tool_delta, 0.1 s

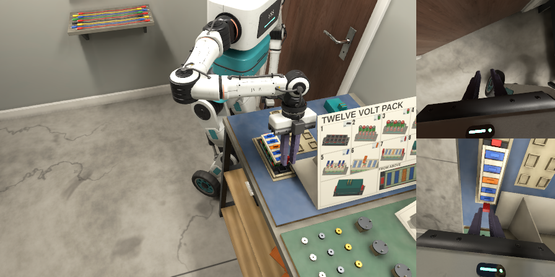R 257 712 550, 7 96 -26, 97 0 26, 19. L 389 1303 1386, 0 100 0, 4 0 -100, 30. Base. Camera 1672, 0 74 67, 100 0 0

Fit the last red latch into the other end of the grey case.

R503500513500500500481 L500500500 B500500500
